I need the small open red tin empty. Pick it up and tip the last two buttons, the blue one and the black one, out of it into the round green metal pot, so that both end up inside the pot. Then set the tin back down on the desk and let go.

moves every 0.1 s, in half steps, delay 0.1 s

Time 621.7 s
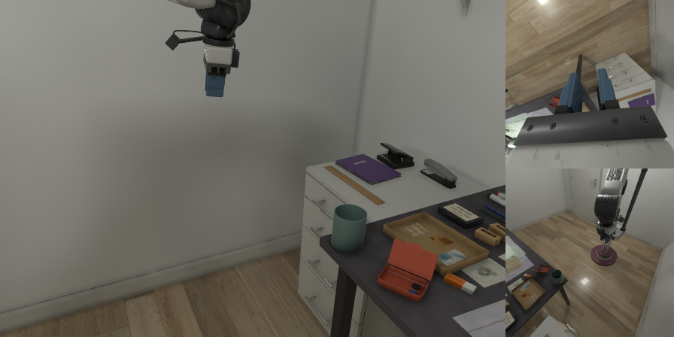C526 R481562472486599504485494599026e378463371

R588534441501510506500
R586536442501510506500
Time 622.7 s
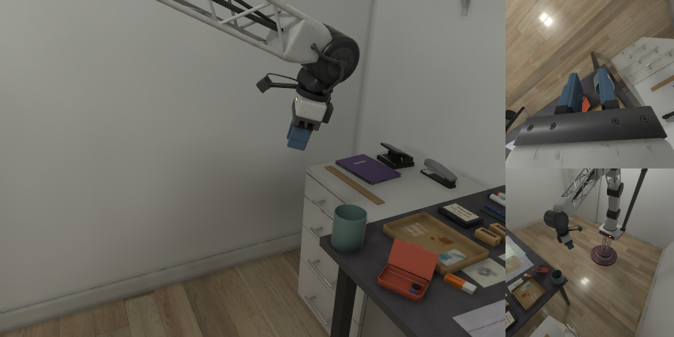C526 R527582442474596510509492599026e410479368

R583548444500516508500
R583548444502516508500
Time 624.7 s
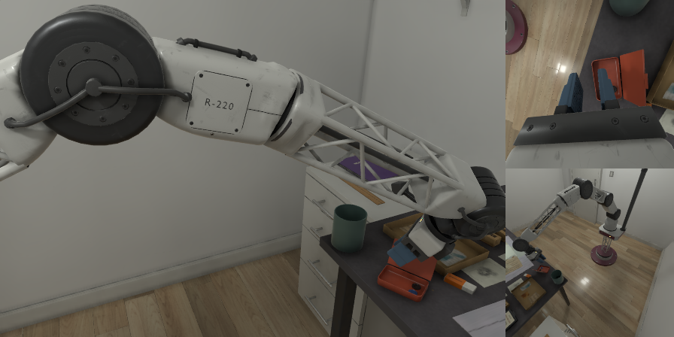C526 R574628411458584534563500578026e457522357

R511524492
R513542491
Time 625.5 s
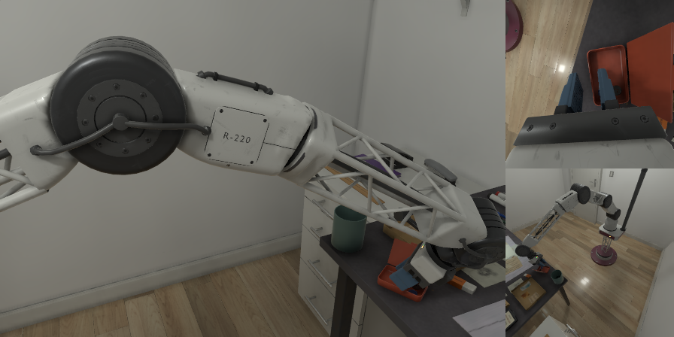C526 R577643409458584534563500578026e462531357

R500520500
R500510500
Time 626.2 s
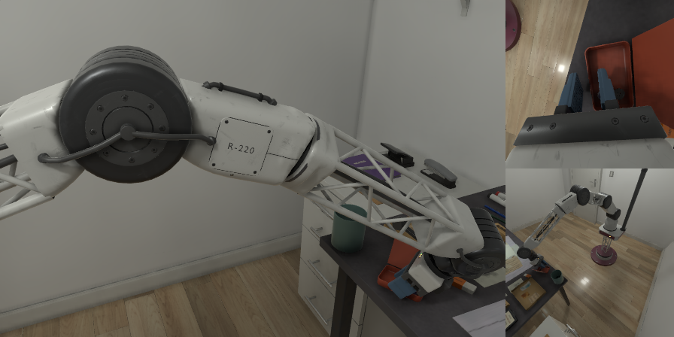C526 R577648409458584534563500578026e463533357

hold
hold
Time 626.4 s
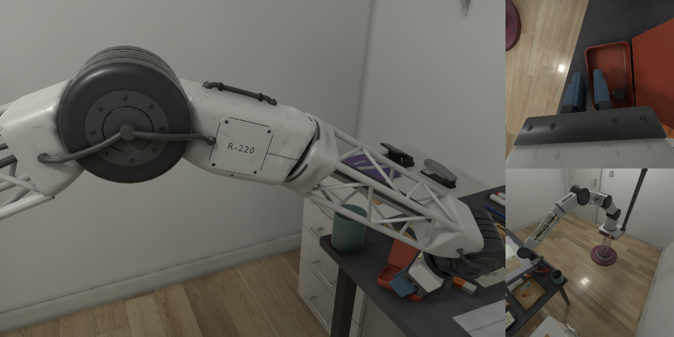C526 R577648409458584534563500578008e463533357

hold
R500498500
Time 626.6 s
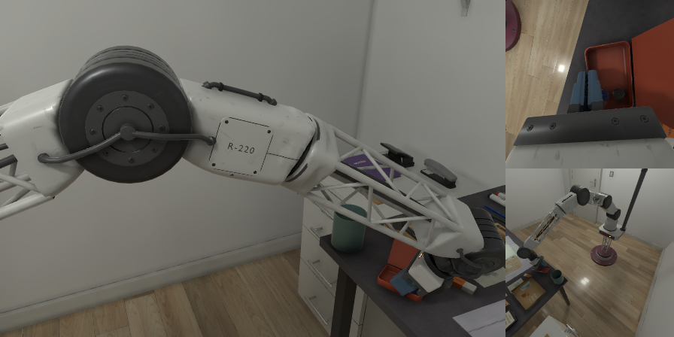C526 R577648409458584534563500578002e463533357

R500488500
R500472502
R499454504
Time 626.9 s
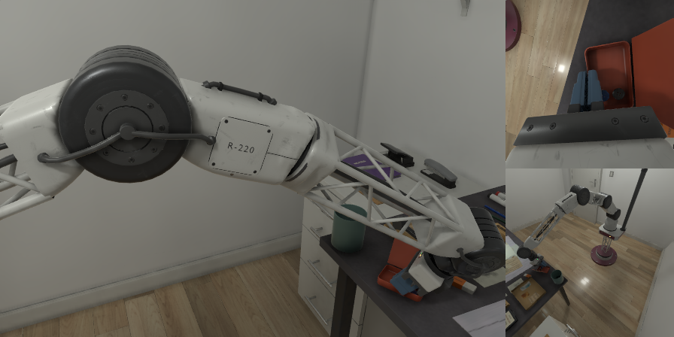C526 R577647409458584534563500578002e463533357

R496440509497500496500
R493426518492498489500
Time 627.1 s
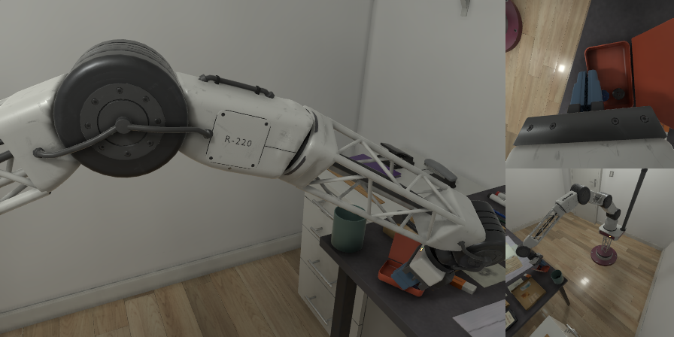C526 R576643410458584534563500578002e462531357

R491420528487496484500
R489424537481496477500
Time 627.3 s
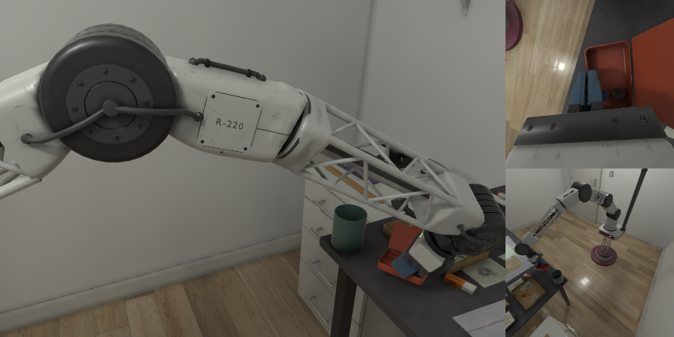C526 R575633412462587530562500579002e457522359

R488434543478494474500
R485444546478494472500
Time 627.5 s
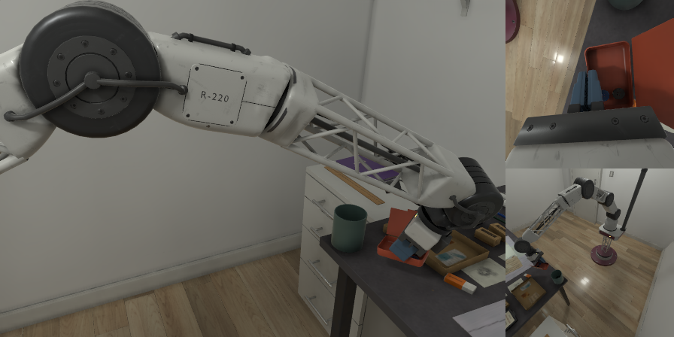C526 R575627415467591526561500579002e454519361

R483452548479494469500
R482460551479494469500
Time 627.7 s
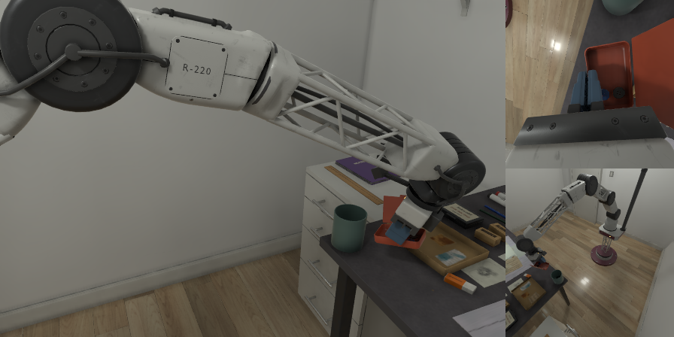C526 R573620421478596515559500581002e446511366

R480466553479494469500
R480474553479494469500
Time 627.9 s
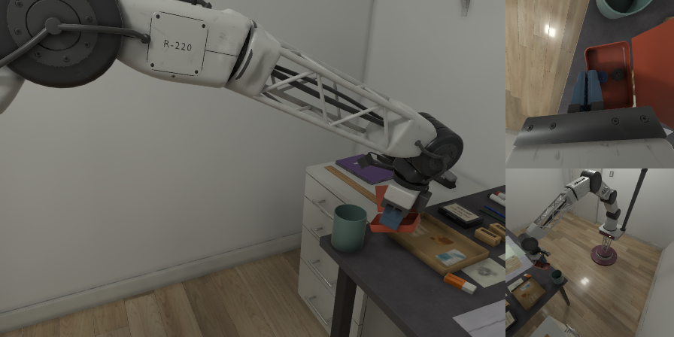C526 R571617425486599510557500582002e443508368

R480478551480494471500
R481482545483494475500
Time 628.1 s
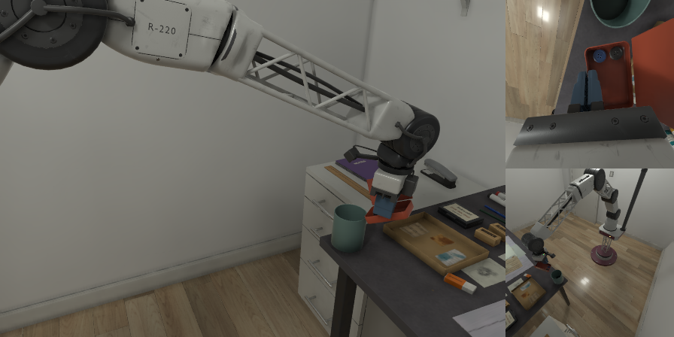C526 R569614432500600500555500583002e436503373

R485486536485496477500
R489490525488496482500
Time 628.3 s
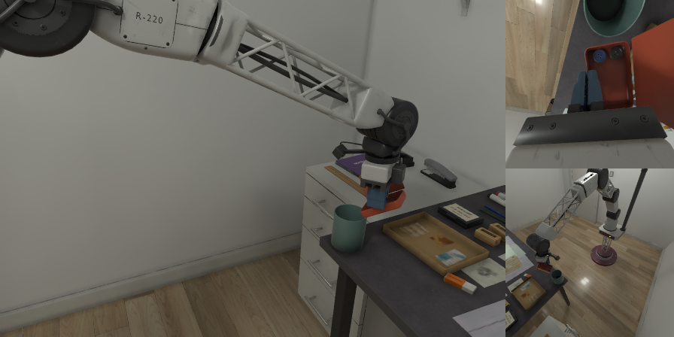C526 R567612436509599494554500584002e432501376

R493496516492498489500
R496498509497500495500
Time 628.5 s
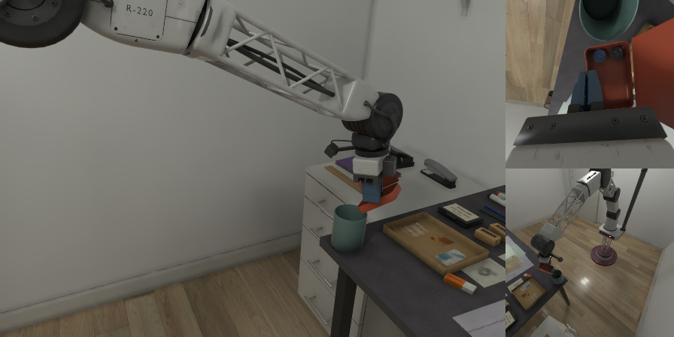C526 R566611438514599491553500585002e431500377

hold
hold
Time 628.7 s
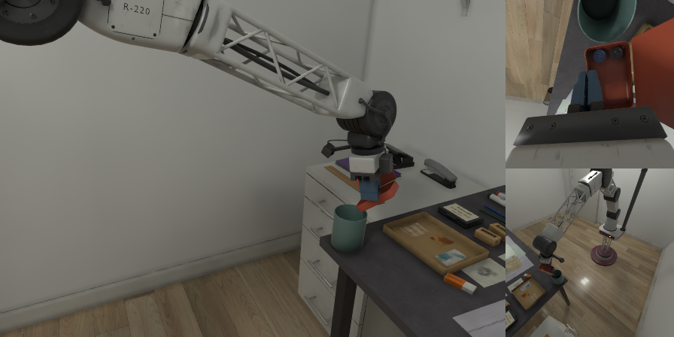C526 R565611439516598490553500585002e430500377

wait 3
R502500498
hold
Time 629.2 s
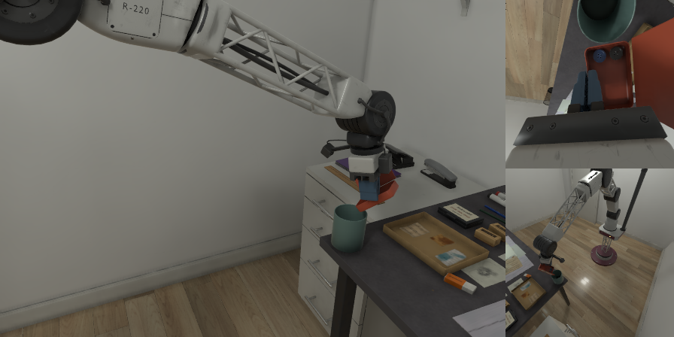C526 R565611439516598490553500585002e430500377

R502500498
hold
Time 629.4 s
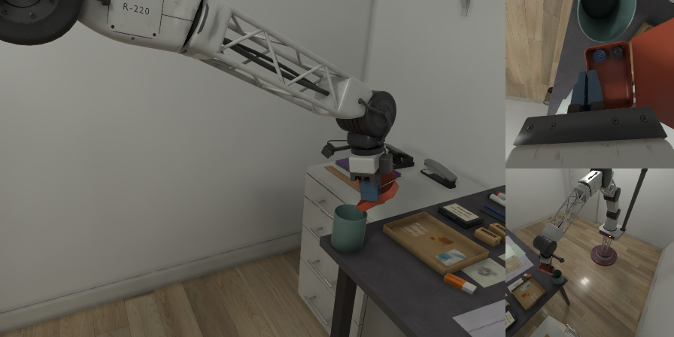C526 R566611439516598490553500585002e430500377

hold
hold
R497498505497498495500
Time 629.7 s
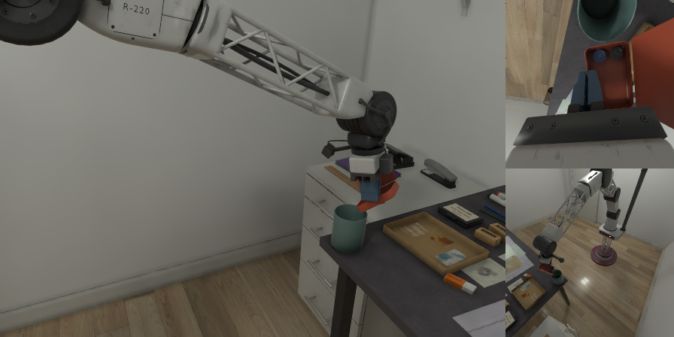C526 R566611439516598490553500585002e430500377

R492496512494498489500
R490494520490496482500
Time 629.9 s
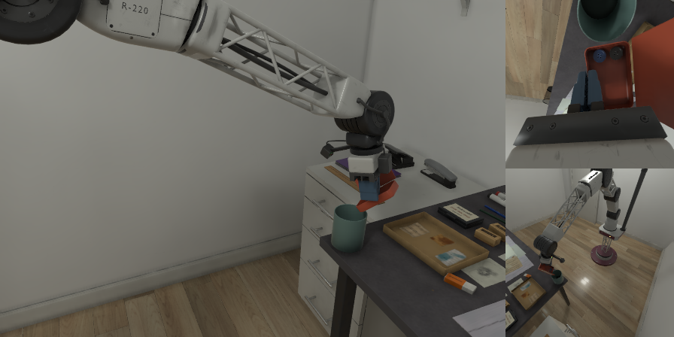C526 R565611439518598489552500585002e430500377

R488494523487496476500
R488494519482494473500
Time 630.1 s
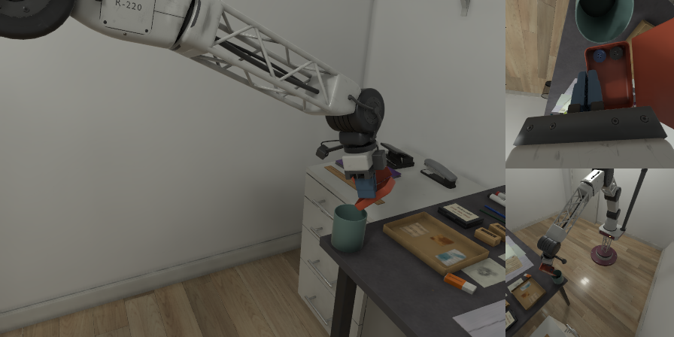C526 R564610442525596485551500586002e427499379

R490494510481494469500
R489500508481494469500
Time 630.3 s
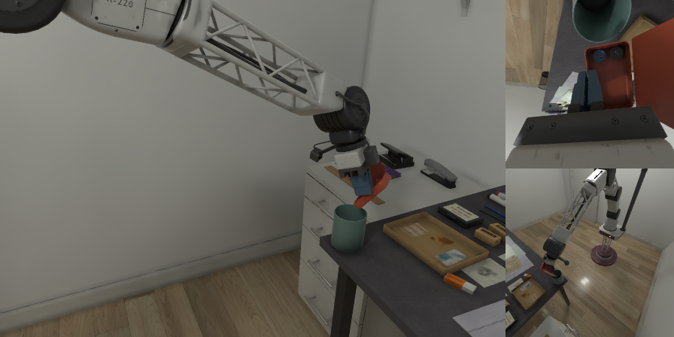C526 R563610443538590478549500587002e423497381

R491500506483494467500
R491502506483494467500
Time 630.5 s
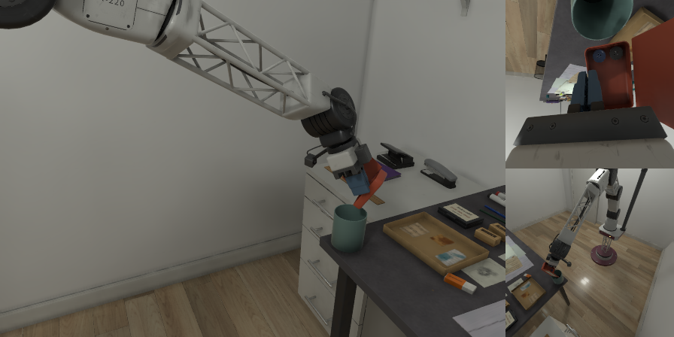C526 R562610444546585475547500588002e421496382

R489504506483494467500e481492516
R489504506483494467500
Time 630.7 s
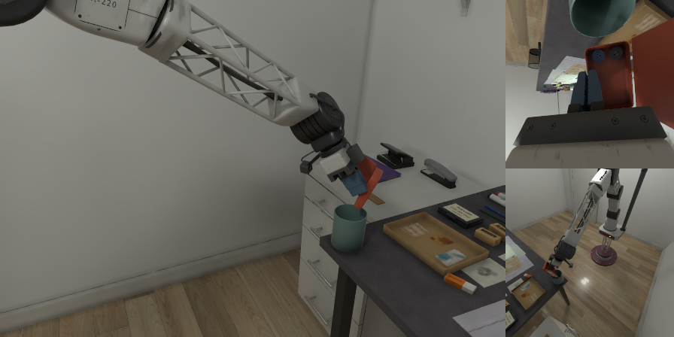C526 R561610444556577471545500589002e419496383

R489504504483494467500
R487506507483494467500
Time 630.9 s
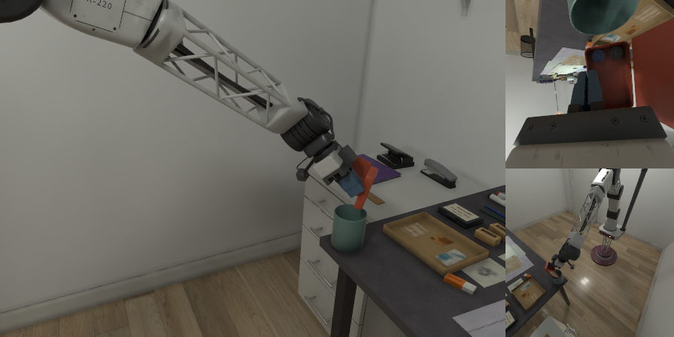C526 R560610445566568468544500590002e417495385

R489506506485494466500
R489504504485494466500
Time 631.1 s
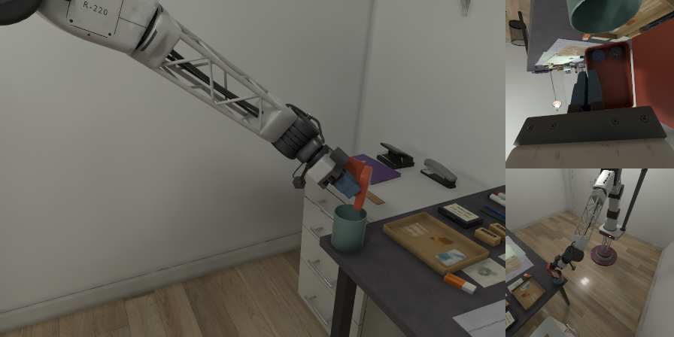C526 R558611446574558466542500591002e415496386

R487502505485494466500
R487504505485494466500
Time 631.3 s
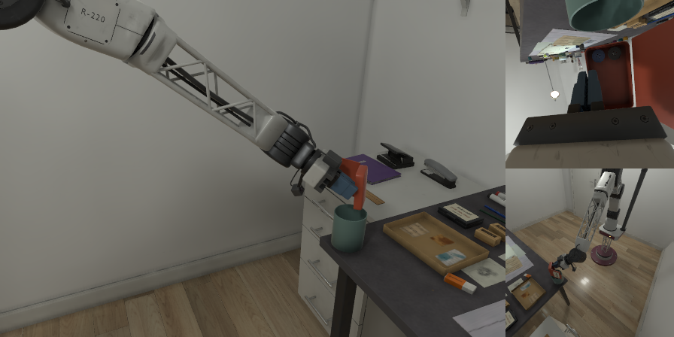C526 R557611446583544465539500592002e413498388

R489504504485494466500
R489504504487494466500
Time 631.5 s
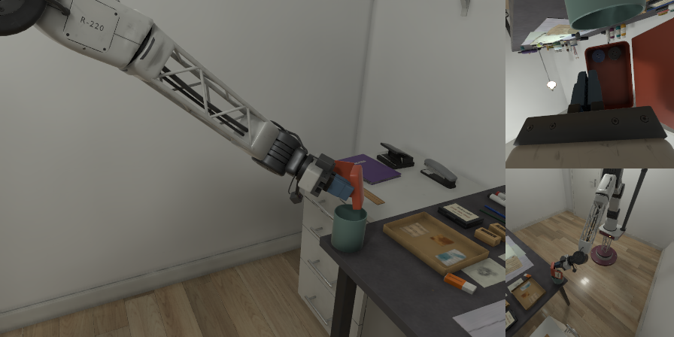C526 R556612447588532465537500593002e413500390

R489506504487494466500
R489506504488494470500
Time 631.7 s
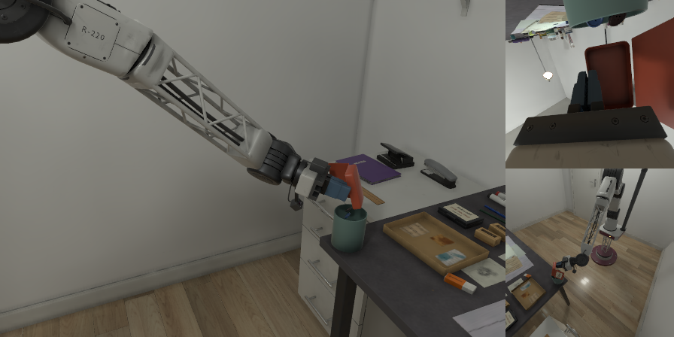C526 R555612447591522465536500593002e413502390

R491506504490496473500
R494504501494496479500
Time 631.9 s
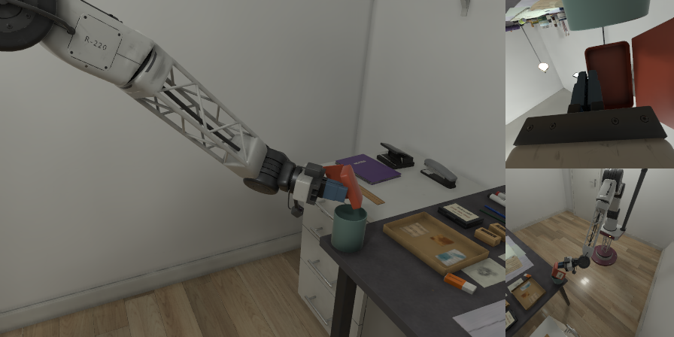C526 R553613447594509467533500594002e413505392

R496504501495498487500
hold
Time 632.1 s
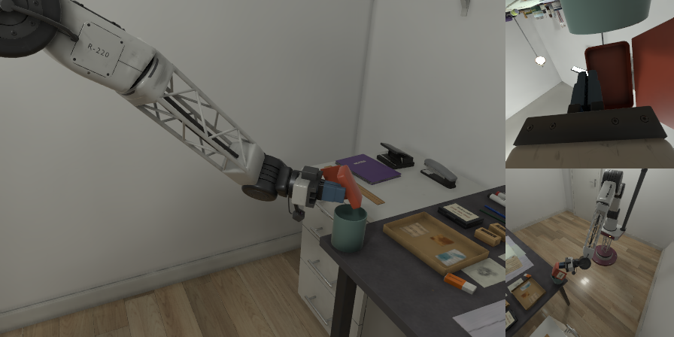C526 R553613447595503468532500595002e414507392

R500500500500500498500
hold
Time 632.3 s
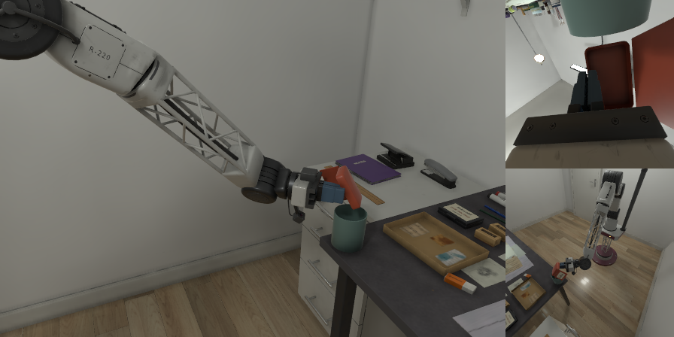C526 R553613448595502468532500595002e414507393

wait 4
R500500502
hold
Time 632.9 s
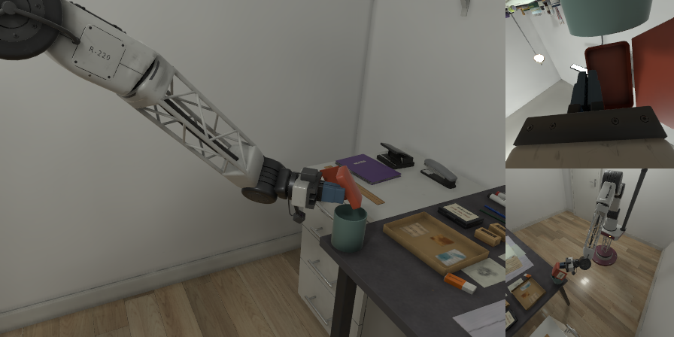C526 R553613447595502468532500595002e414507392

hold
hold
R502498500502502508500
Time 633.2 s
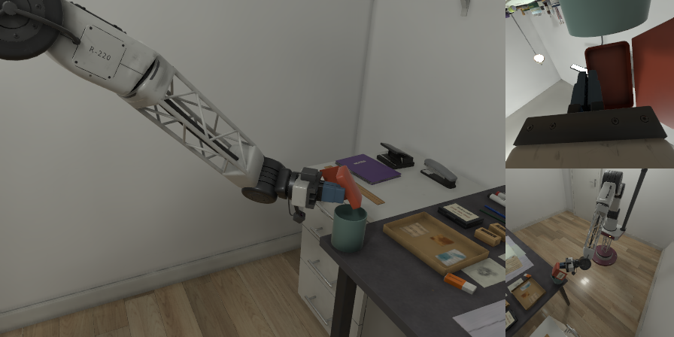C526 R553613448595502468532500595002e414507393

R504496499505502515500
R510492498510504529500
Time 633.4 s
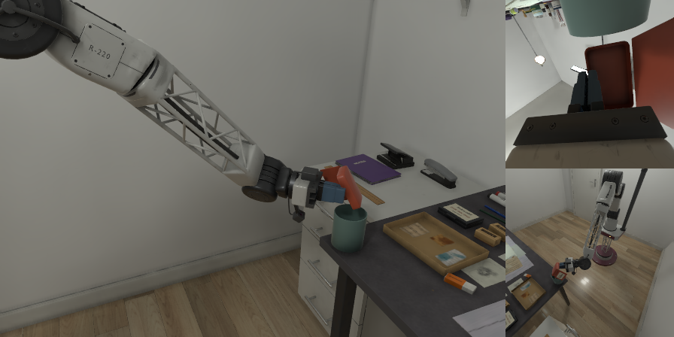C526 R553613448594507467533500594002e414506392

R513494495514506538500
R515490495517508545500
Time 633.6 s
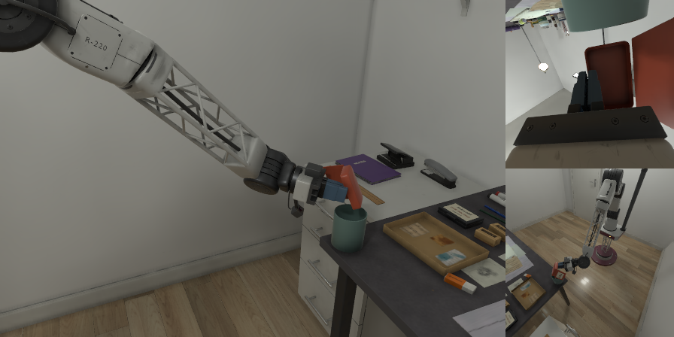C526 R554613447592517466535500594002e413504391

R515494493520510549500
R517492494522510549500
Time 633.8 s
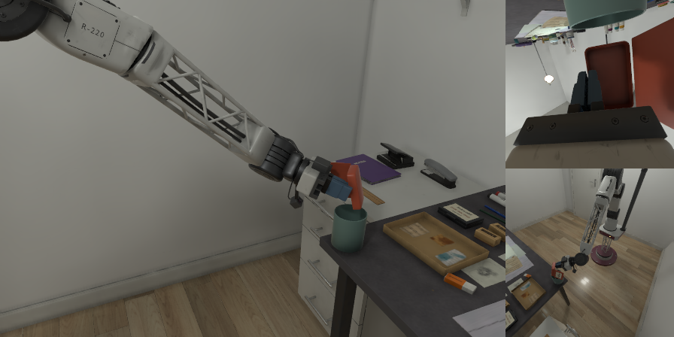C526 R556612447587535465537501593002e413501390

R519494492522510549500
R519492492525508550500
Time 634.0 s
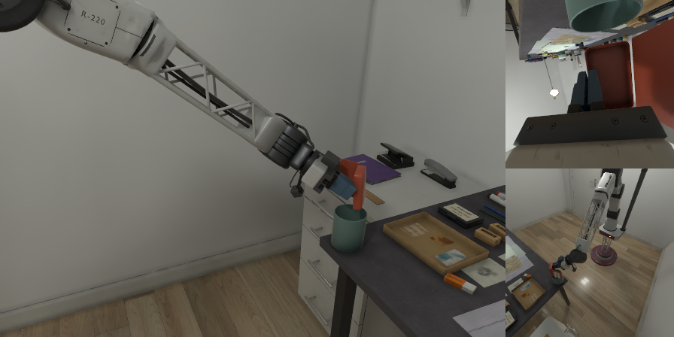C526 R558611446575556465542500591002e414497387

R516494491525508550500
R516492491524510548500
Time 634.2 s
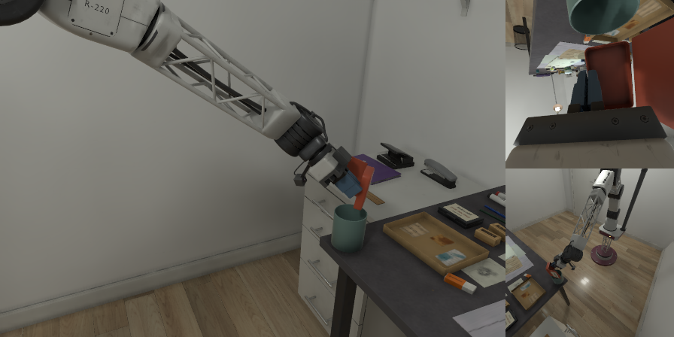C526 R560610445563571469544500590002e417495385

R516496491526510548500
R516498489528510547500
